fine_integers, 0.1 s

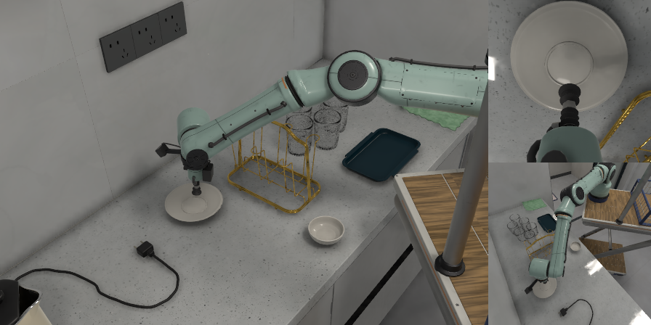R 519 676 53, 3 8 -100, 97 -23 1, 40. Camera -520 588 955, 78 -3 -62, -7 -100 -5
51896,67632,5257,-24327,-19193,-1074,4000

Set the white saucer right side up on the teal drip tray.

51810,67610,4602,-24324,-19197,-1070,4000
